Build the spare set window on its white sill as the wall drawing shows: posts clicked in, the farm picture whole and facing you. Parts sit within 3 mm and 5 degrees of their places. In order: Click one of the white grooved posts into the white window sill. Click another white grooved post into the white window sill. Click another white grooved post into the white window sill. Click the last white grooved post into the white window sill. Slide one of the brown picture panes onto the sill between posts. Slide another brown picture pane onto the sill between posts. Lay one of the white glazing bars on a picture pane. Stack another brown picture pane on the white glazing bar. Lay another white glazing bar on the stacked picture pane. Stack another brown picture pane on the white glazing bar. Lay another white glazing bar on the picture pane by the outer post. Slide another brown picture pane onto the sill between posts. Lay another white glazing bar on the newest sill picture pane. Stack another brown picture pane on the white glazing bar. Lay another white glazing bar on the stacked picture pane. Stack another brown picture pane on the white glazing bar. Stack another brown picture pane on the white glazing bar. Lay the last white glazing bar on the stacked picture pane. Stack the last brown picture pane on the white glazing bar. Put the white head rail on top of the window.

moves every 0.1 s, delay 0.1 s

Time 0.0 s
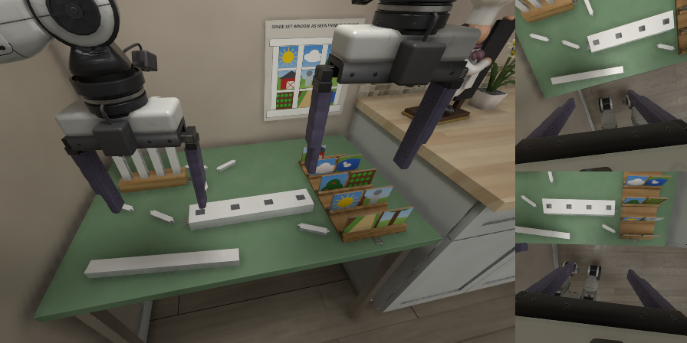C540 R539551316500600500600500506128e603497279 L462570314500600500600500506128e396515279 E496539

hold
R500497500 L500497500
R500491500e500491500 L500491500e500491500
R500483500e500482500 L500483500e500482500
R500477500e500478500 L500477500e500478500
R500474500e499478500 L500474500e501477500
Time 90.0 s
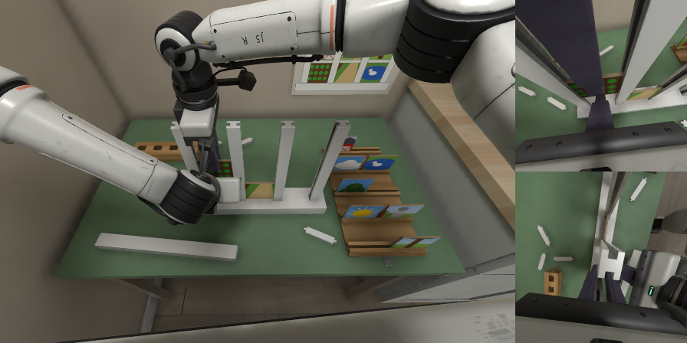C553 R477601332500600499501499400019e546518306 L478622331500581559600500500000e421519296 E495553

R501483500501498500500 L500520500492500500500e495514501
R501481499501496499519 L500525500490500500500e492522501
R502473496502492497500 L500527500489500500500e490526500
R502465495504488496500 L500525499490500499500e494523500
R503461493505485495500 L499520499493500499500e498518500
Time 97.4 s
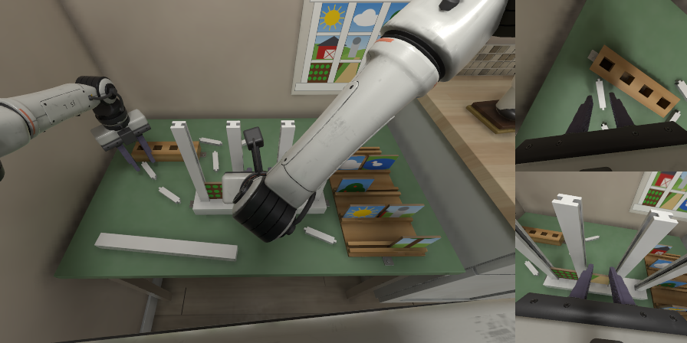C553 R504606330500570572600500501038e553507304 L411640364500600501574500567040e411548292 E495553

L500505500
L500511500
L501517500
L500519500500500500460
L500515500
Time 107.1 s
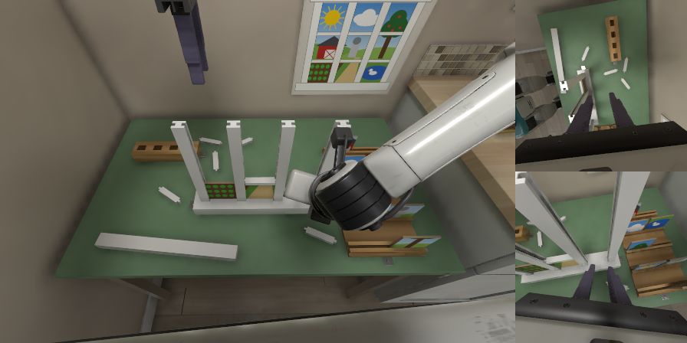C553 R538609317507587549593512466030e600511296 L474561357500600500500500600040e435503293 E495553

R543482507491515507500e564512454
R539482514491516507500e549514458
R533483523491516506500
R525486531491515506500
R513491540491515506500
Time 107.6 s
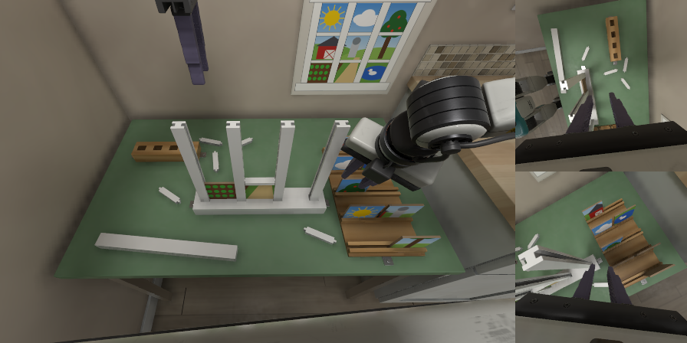C553 R559599325506595531577515438030e623516277 L474561357500600500500500600040e435503294 E495553

R502496546491515505500
R491503548492514504500
R483507548493513503500
R478511546494512502500
R475515544494511502500e453508534
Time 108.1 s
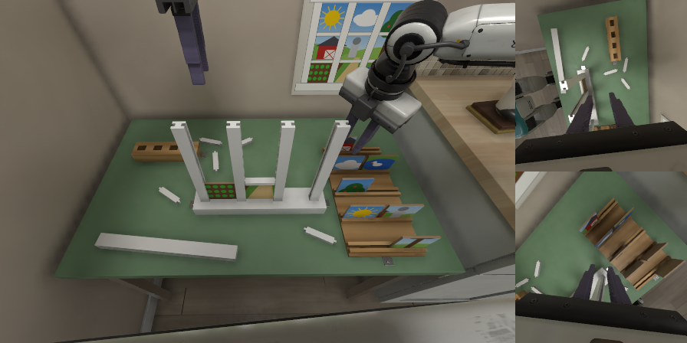C553 R556600350503599513557509418030e606517294 L474561357500600500500500600040e435503293 E495553

R474517543495510502500
R474517541496509502500
R475517536496508501500
R479515531497506501500
R485511522499504501500
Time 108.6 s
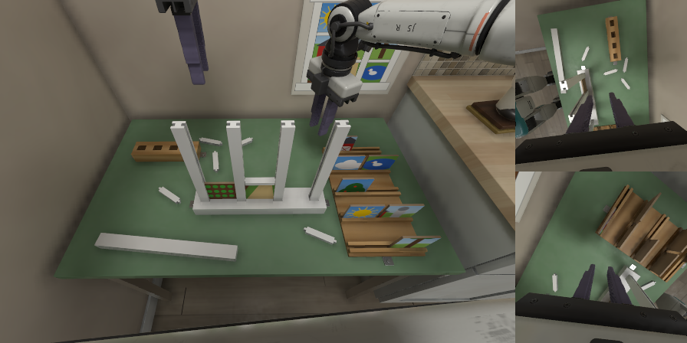C553 R542608371500600501542501409030e578527308 L474561357500600500500500600040e435503293 E495553

R492507513500503500500
R497503506
R499501502
hold
hold
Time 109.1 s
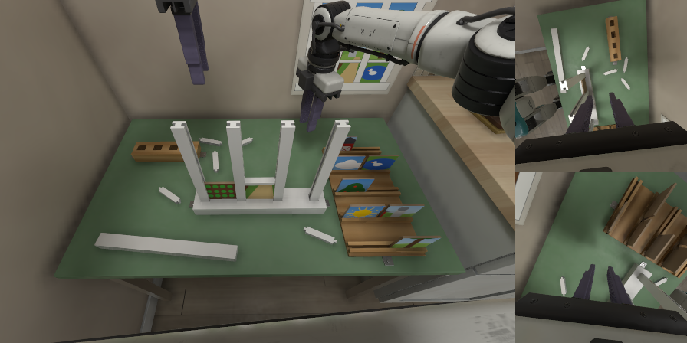C553 R539611376500600500538500408030e571531309 L474561357500600500500500600040e435503293 E495553

B500500499
B502500491
B505500476
B508500460
R502501500 L502500501 B511499447
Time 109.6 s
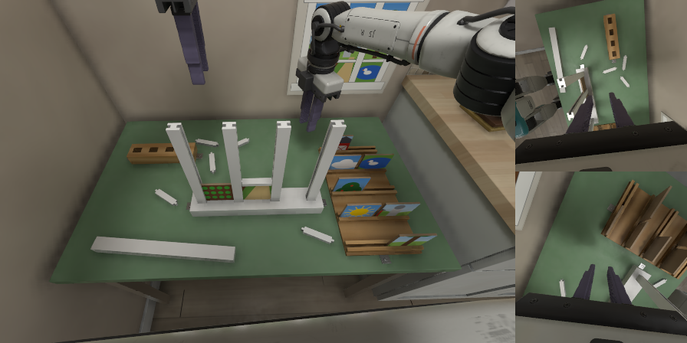C553 R539610376500600501538500408030e573530308 L474561357500600500500500600040e437503295 E495553

R502500500 L502500500 B513499438
R502500500 B514499433
B513499434
L500500500 B512499439
B510500448
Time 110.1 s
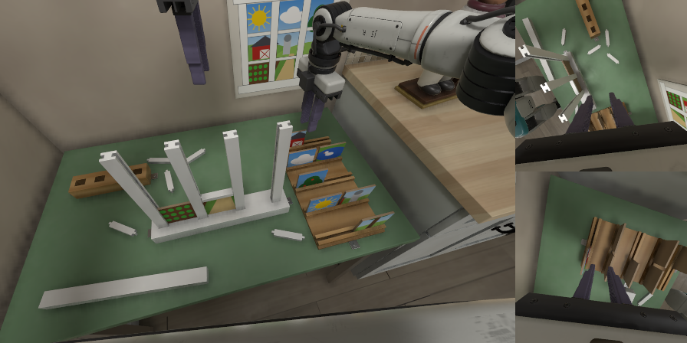C553 R540611376500600500538500408030e574530308 L474561357500600500500500600040e438503295 E495553

R499500500 B508500460
B505500476
R498500500 B502500491
L498500500
R498499499
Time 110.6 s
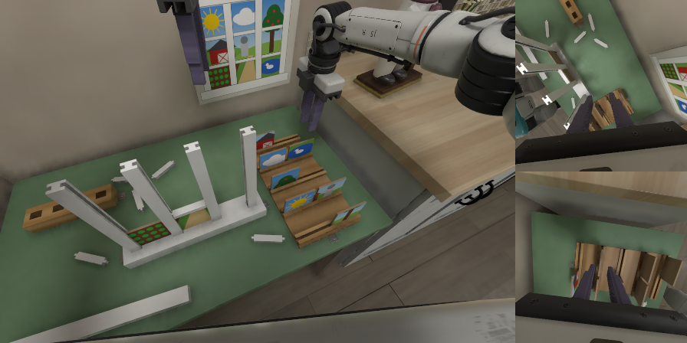C553 R539611376500600500538500408030e571531309 L474561357500600500500500600040e436503293 E495553

hold
hold
hold
hold
E504500
E523500
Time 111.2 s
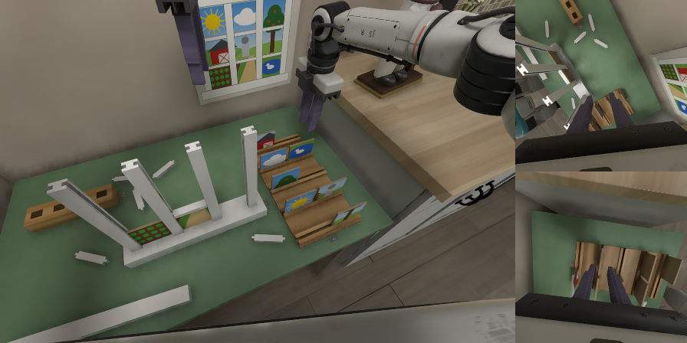C553 R539611376500600500538500408030e571530309 L474561357500600500500500600040e436503294 E495553

E552500
E576500
E582500
E565500
hold
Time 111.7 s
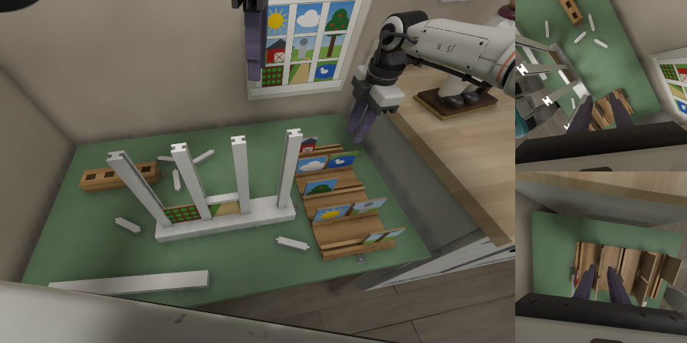C553 R581611358500600500508500400030e592530284 L513561360500600500531500595040e458503311 E513553

hold
hold
hold
hold
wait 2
R501500492500501500500 L495506501
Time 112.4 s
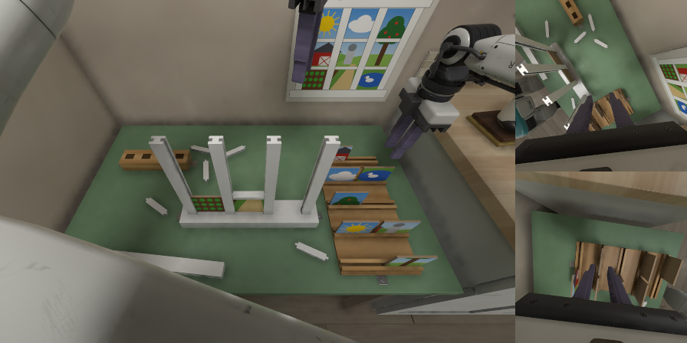C553 R592611350500600500499500400030e596530276 L525561358500600500539500592040e465503314 E518553

R502500482 L489513503500501500500
R504500468500502500500 L480523507500502500500
R505500456500504500500 L473532510500502500500
R506500448500505500500 L468538511500503500500
R506500444499504501500 L466540511500503500500
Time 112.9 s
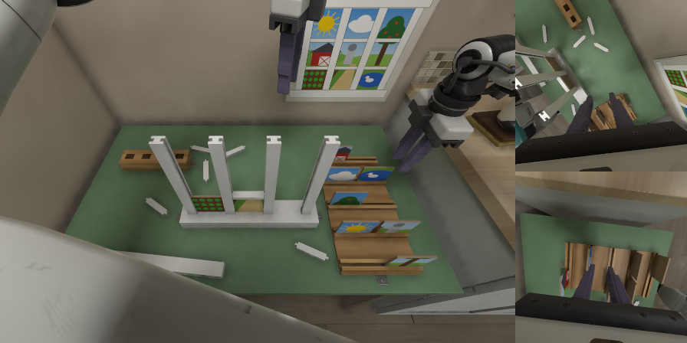C553 R594611334501600501495501400030e614524260 L515573362500600500542500591040e452508319 E518553

R506499443499504501500 L466541511500503500500
R506500443499505500500e528492455 L466541511500503500500
R506500444499505500500e523493456 L466541512500503500500
R506500444499504501500 L466540512500503500500
R507501443498504501500 L470536510500502500500
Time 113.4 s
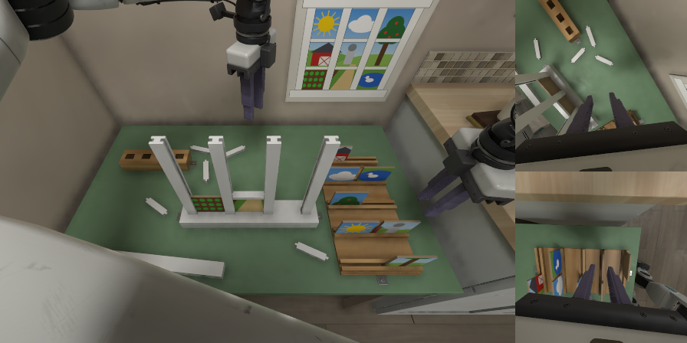C553 R597610303501600502486502401030e629521235 L496595368500600500547500588040e437518322 E518553

R507501443498505500500 L475530508500502500500
R507500443499505500500 L483521506
R507500445499504500500 L489513504
R506501450499504500500 L495505501
R506501457499504500500
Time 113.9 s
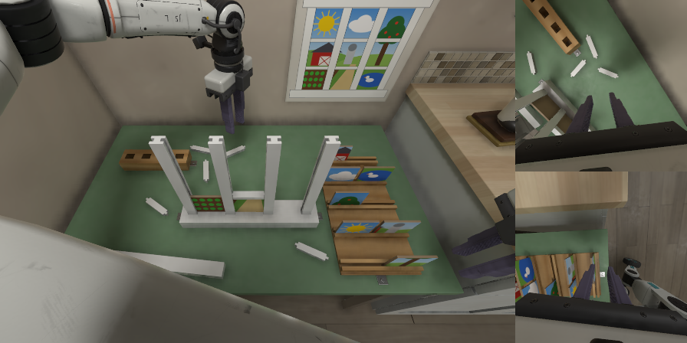C553 R600611273500600501478501402030e634528204 L486608372500600500549500587040e432523323 E518553

R505500469
R503500481498501500500
R501500492
hold
hold
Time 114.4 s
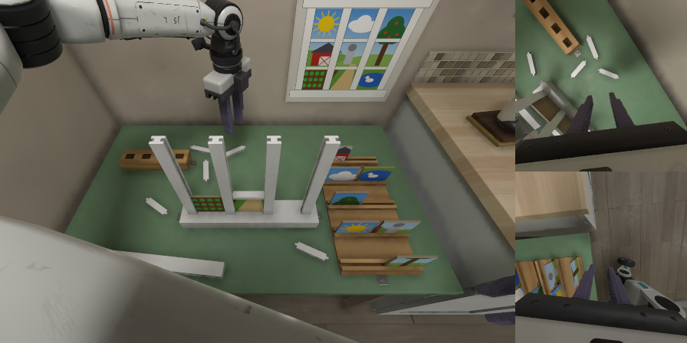C553 R601611261500600500475500403030e633532194 L486608372500600500549500587040e432523323 E518553

L500500500 B503500505
B512500519
L499501501 B525501537
B535502551
B539502557
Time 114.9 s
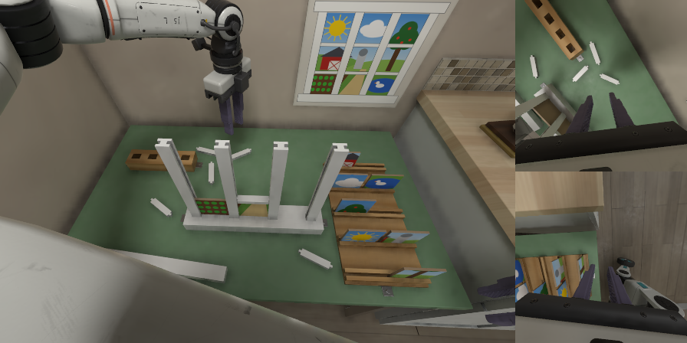C553 R601611261500600500475500403030e634532200 L486607372500600500549500587040e430523324 E518553

L499501500 B538502556
B531501546
B520500530
L501499499 B508500512
R501500497 L502498498
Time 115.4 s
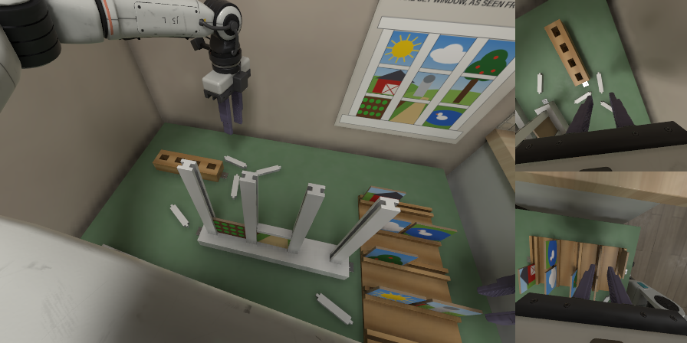C553 R601611261500600499475499403030e634532194 L485608371500600500549500587040e431523322 E518553

hold
R500500500
hold
hold
L500499500
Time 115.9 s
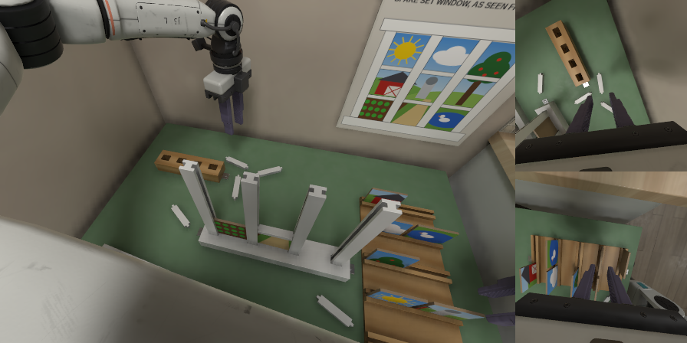C553 R601611261500600500475500403030e633532194 L486608372500600500549500587040e432523323 E518553

hold
hold
R500501500 L500501500
R500507500 L500506500
R499514500 L499515500
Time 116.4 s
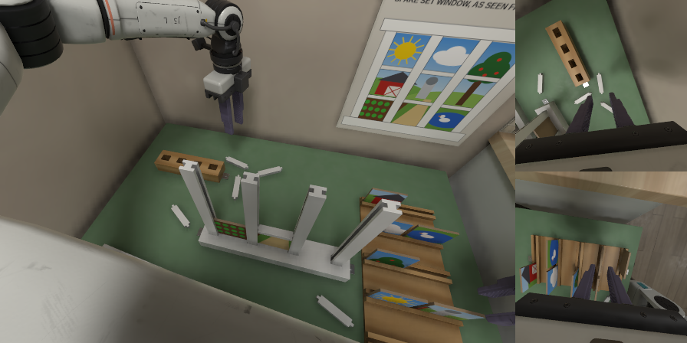C553 R601612261500600500475500403030e634533194 L486609372500600500549500587040e432524323 E518553

R499521501 L499528500
R500525501 L498539500
R500521500 L498546500
R500513500 L499547500
R500506500 L499540499
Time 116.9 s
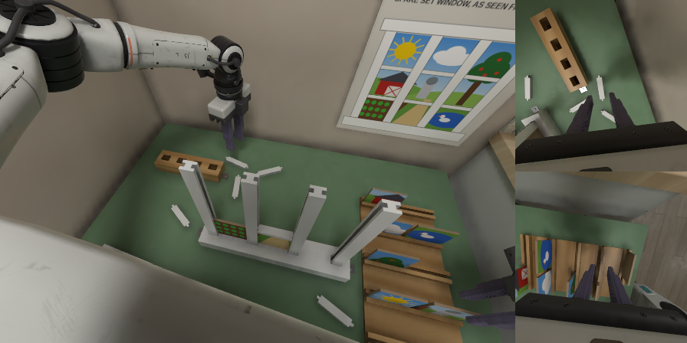C553 R601623261500600500475500403030e634533197 L485630372500600500549501587040e435535324 E518553

R500502500 L499530500
L500520500
L500513500
L500506500
hold
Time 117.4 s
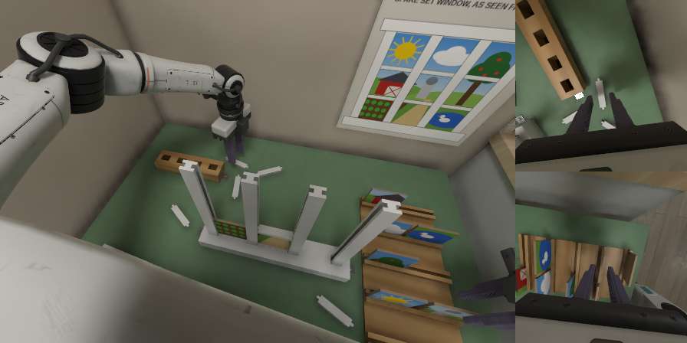C553 R601623261500600500475500403030e634533197 L485640371500600500549500587040e437541324 E518553

hold
R500505500500499500500
R499512500
R499517500e501506506 Le501500500
R500518501500500500470
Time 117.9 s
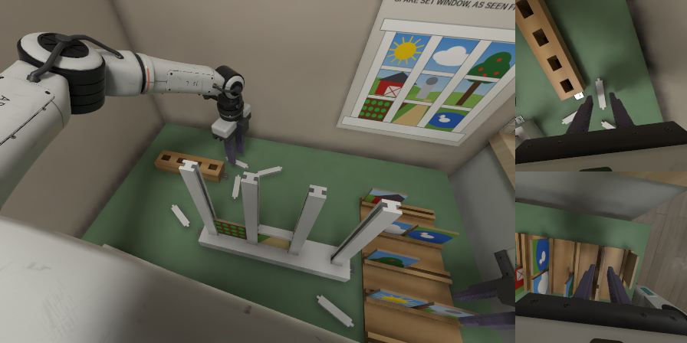C553 R601628261500600500476500403030e634534199 L485640371500600500549500587040e437541324 E518553

R500515500
R500509500
R500504500
hold
hold
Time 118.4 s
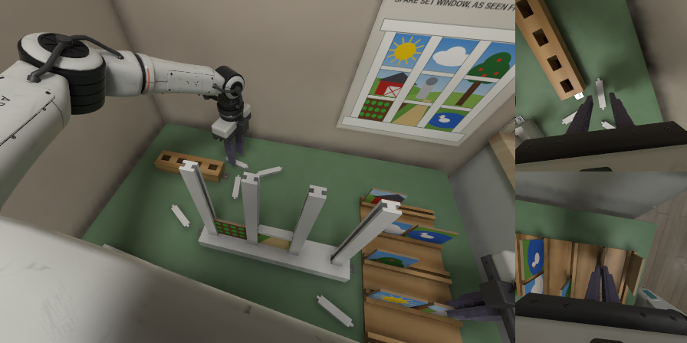C553 R601632261500600500476500403005e634535201 L485640371500600500549500587040e437541324 E518553

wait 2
R500493500
R500483500
R500469500
R500457500
R500449500
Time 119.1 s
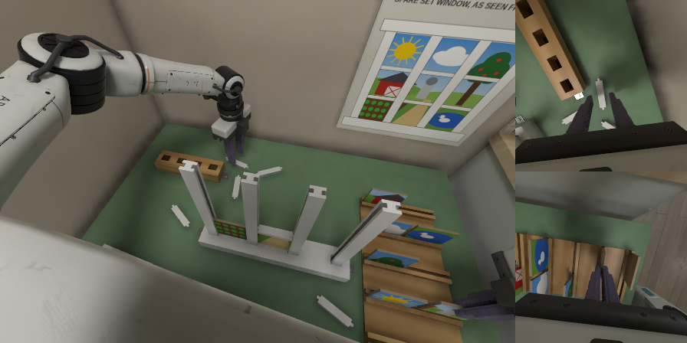C553 R601622261500600500476500403005e634534196 L485640371500600500549500587040e436541324 E518553

R500447500
R500446500
R500445500
R499445500
R498446501
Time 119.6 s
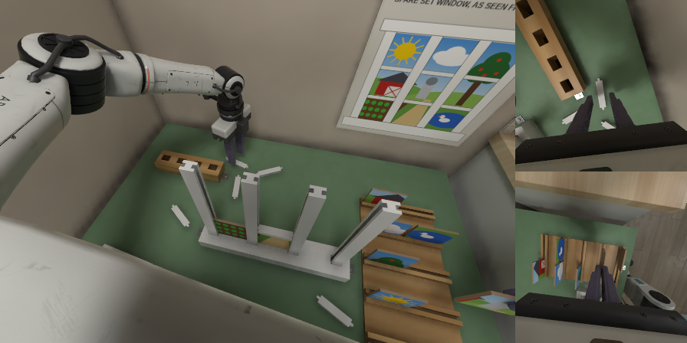C553 R601592261500600501476500403005e633531194 L485640371500600500549500587040e437541324 E518553

R495446502
R491446504e501478518
R483449507
R475453510
R466462514
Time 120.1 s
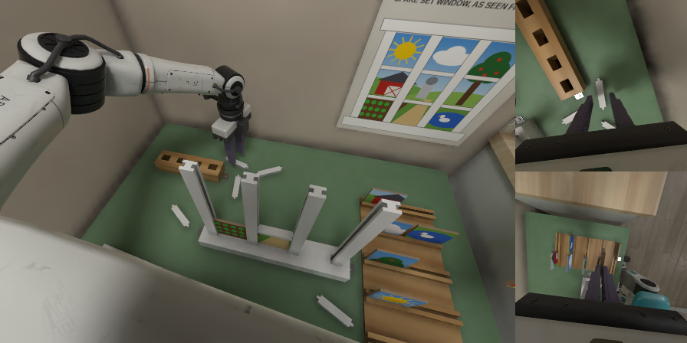C553 R595563263500600500476500403005e633519205 L485640371500600500549500587040e436541324 E518553

R459470517
R454479519e486466540
R451486520e481467540
R450491520e478471540
R449495521e475475540
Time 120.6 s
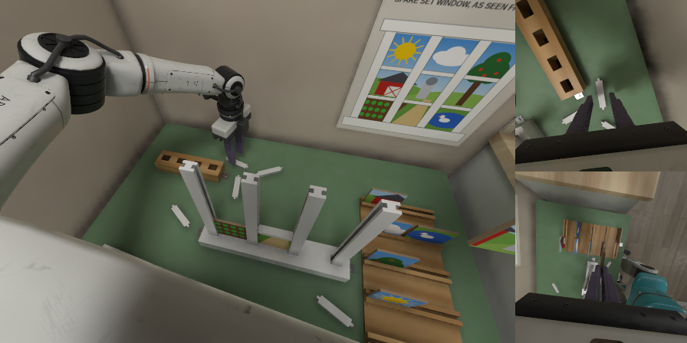C553 R571550273501600499476499403005e624501228 L485640371500600500549500587040e437541324 E518553

R449496521e471477539
R449497521e468479538
R449497521
R449497521
R448498521
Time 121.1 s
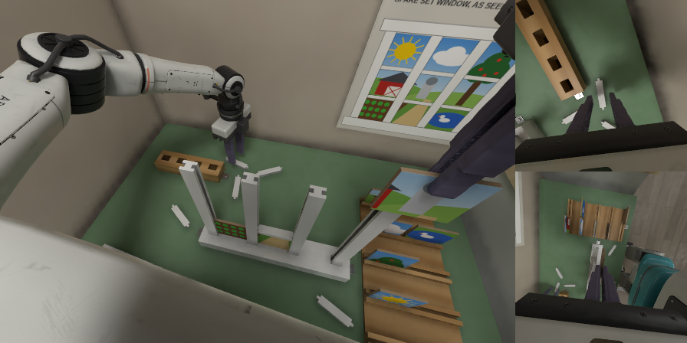C553 R544548284501600499476499403005e606489250 L485640371500600500549500587040e437541324 E518553

R449498521
R450500521e456491525
R452503520
R462509517
R474513512
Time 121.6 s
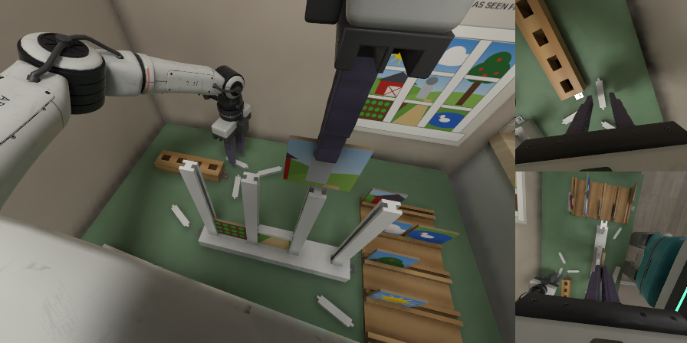C553 R517548295501600499476499403005e583486264 L485640371500600500549500587040e437541324 E518553

R487513507 L500500500
R496511503
R500506501
R501502500
hold
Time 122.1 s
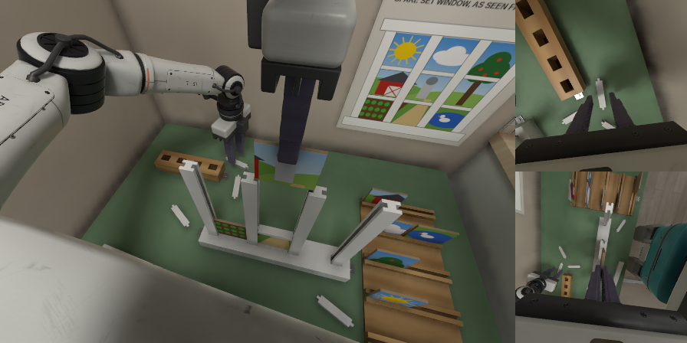C553 R512554297500600500476500403005e580488266 L485640371500600500549500587040e436541324 E518553

hold
hold
R499500501500501500500
hold
R499502501
R500505501
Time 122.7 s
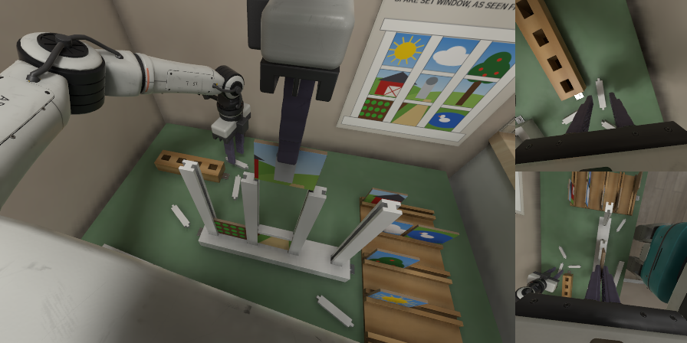C553 R512554298500600500475500403005e580488266 L485640371500600500549500587040e436541324 E518553

R500506500
R500505500
R500503500
hold
hold
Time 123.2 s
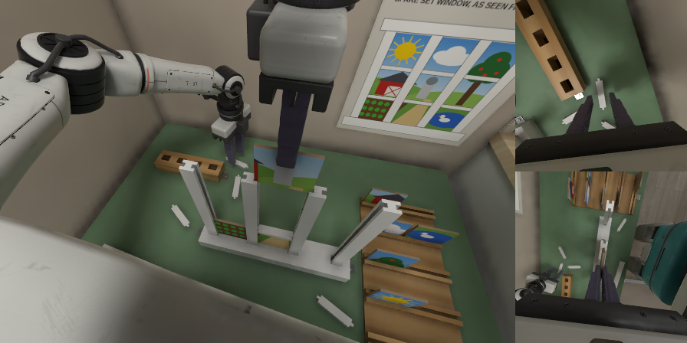C553 R512556298500600500475500403005e580489267 L485640371500600500549500587040e436541324 E518553

R501507500
R501516500
R500530500
R500542500e501512508
R500550500
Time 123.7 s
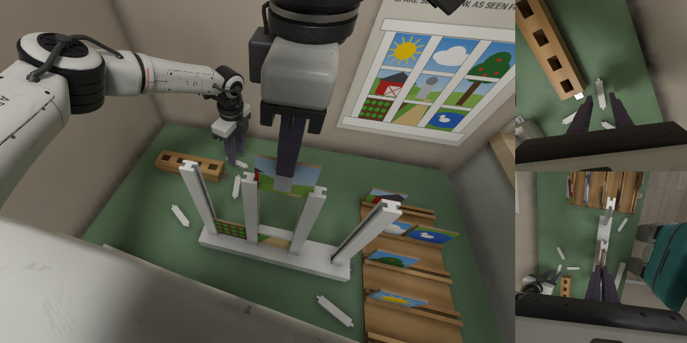C553 R512566298500600500475500403005e581493270 L485640371500600500549500587040e436541324 E518553

R500552500 L500501500
R500552500 L500506500
R499549500 L500511500
R499540500 L501516500
R500530499501500500514 L501518500500499500460
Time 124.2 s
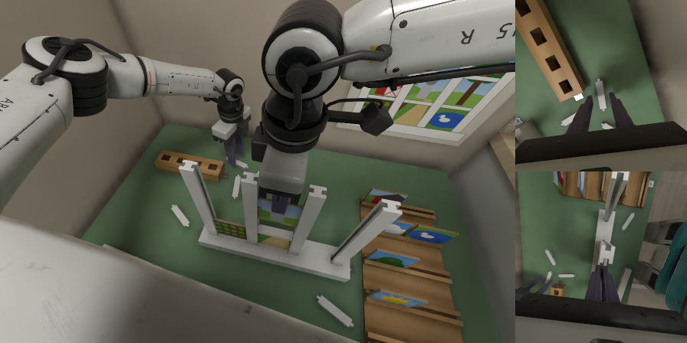C553 R512594298500600499475499403005e579504276 L485643372500600500549500587040e438544323 E518553

R501520500 L500514500
R500511500 L500509500
R500504500 L500504500
R500501500
hold
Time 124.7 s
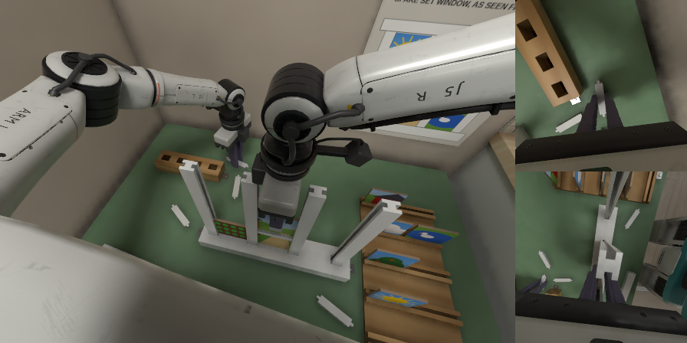C553 R512602298500600500475500403019e579507278 L485649372500600500548500588017e439546323 E518553

hold
hold
hold
R500493501 L500496499
R500486501e501491496 L501488499
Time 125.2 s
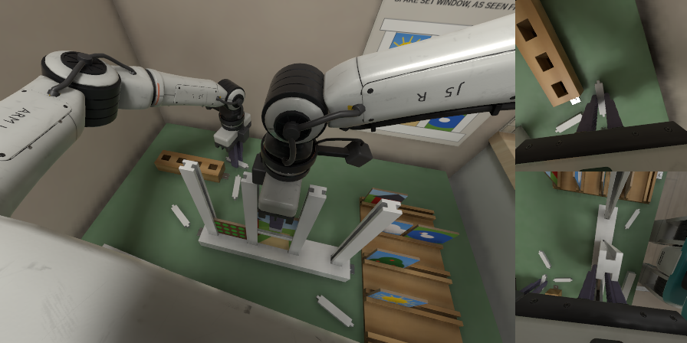C553 R512601298500600500475500403019e579506278 L485648372500600500548500588017e439546323 E518553

R501483504e502490495 L506475499
R503482509500500500511e503493496 L511464497500498500500e499476502
R508478519 L514457496500497500500e501472503
R513474529 L516453496499497500500
R522475533 L517451494499498500500
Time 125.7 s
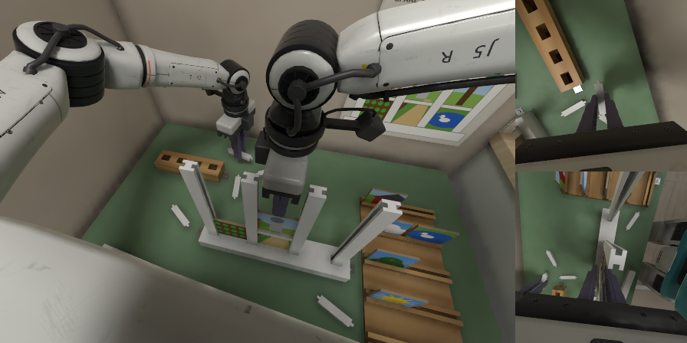C553 R514591304500600500475500403030e581502275 L490631370500600501546500589017e438534324 E518553

R531480533 L517451491499498500500
R541491525 L516452487500497500500
R547503516 L516453483500497500500
R549514507 L515455479499497500500
R548521499e532509485 L514458474499497500500
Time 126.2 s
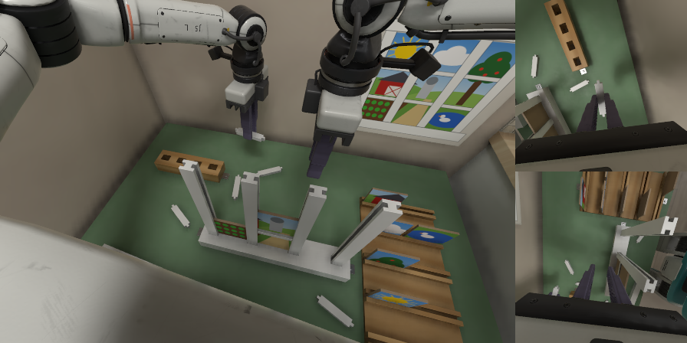C553 R535585317499600500475500403030e595506270 L499604363500600501541499591017e437519323 E518553

R546525495e531509483 L512461469499497500500
R545527492e530511482 L511463466499497500500
R545528491 L510466462499497500500
R545528492 L509470459499497501500e497476491
R545528492 L508473456499497501500e498476490
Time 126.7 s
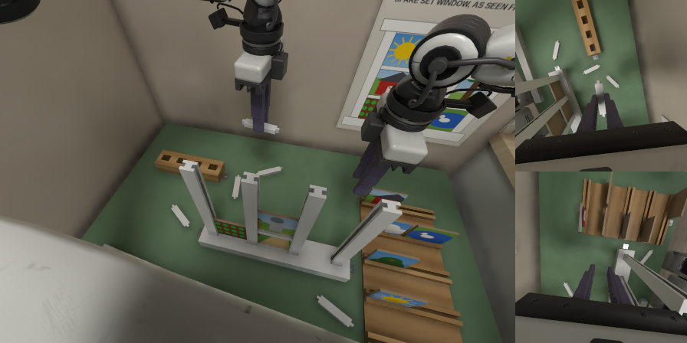C553 R560600314499600500475500403030e611513260 L505584345500600500536499593017e435506319 E518553

R544528491 L507474455499497500500
R542529492 L507474455499497500500
R539530493 L507475455499497500500
R530527495 L508477454499497500500
R520524496 L508479453499497500500
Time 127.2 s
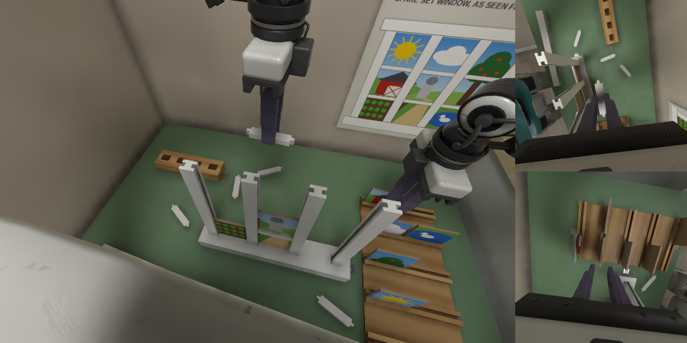C553 R583616309499600500475500403030e621521250 L509570320500600500530500595017e434495313 E518553

R510518498e501505500 L507484454499497500500e508481489
R504512499 L506490458499497500500
R500505500 L505501469499498500500
L503511481499498500500
L502514492
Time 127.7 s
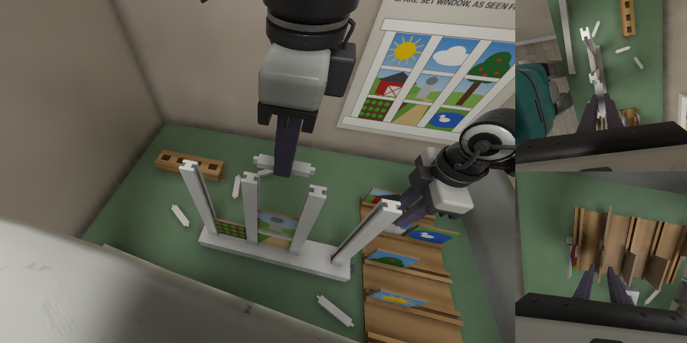C553 R587623308500600500475500403030e622523250 L512565299500600500525500597017e439489310 E518553

R500500501 L500511498
L500506500
hold
hold
hold
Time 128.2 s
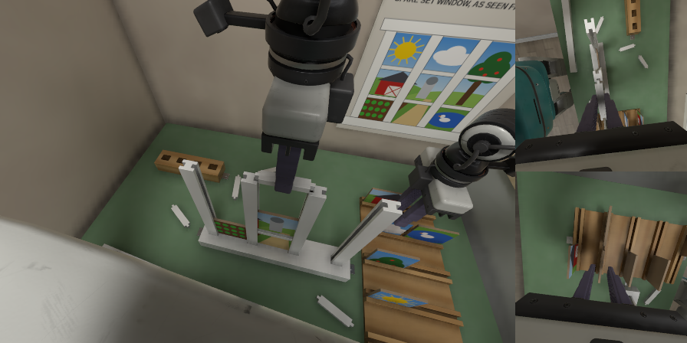C553 R587623309500600500475500403030e622523250 L512569298500600500525500597017e439490310 E518553

hold
L499499501501500500500
L499500501
L500503500
L500506500
L500506500
L500504499
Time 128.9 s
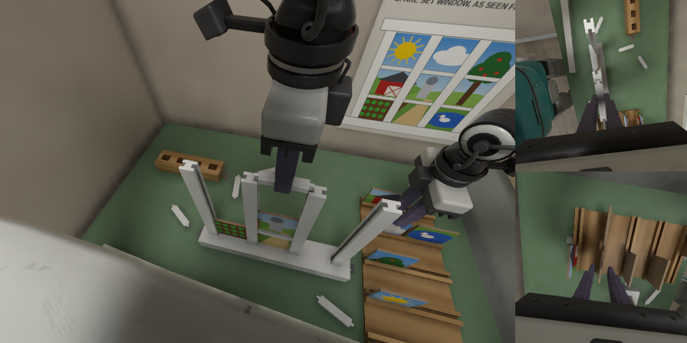C553 R587623309500600500475500403030e622523250 L512570298500600500525500597017e439490311 E518553

L500502500
hold
hold
hold
L500508500
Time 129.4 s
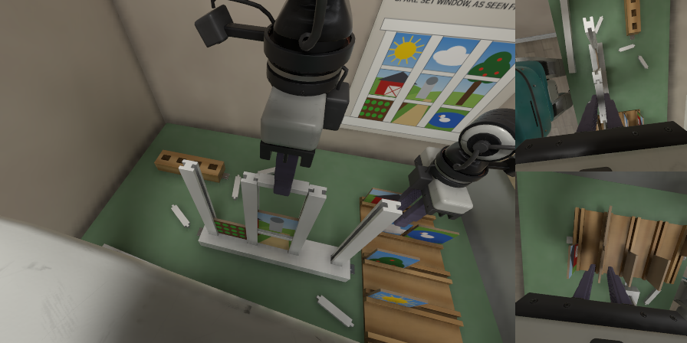C553 R587623309500600500475500403030e622523250 L512571298500600500525500597017e439491311 E518553

R500501500 L500519500
R503505499 L500534500
R506510498 L501544500e509513509
R506516498 L500543500e510513508
R505519499500500500470 L500535500500500499514e508512507
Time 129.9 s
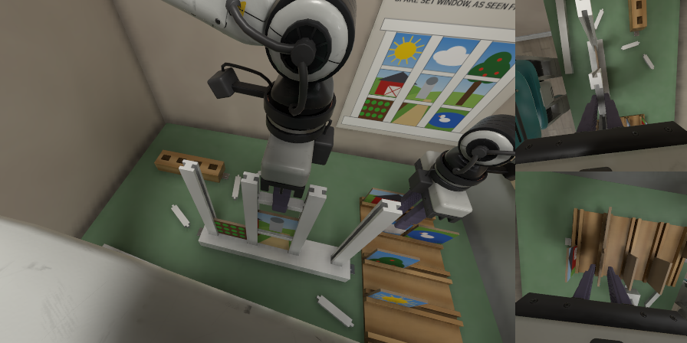C553 R588627308500600500475500403030e622525250 L512589298500600500525500597017e443497315 E518553

R503516499 L500524500500500499500e505510505
R501509500 L500513500
R500504499 L500506500
hold
L500500500
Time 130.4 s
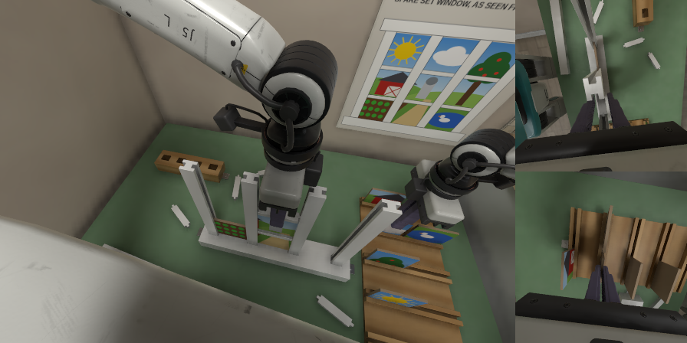C553 R589632308500600500475500403005e622528251 L512597298500600500525499597031e445500316 E518553

hold
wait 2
R500495500 L500493500
R500486500 L500487501
R500471500 L501484503
R500459500 L502483508500498500509
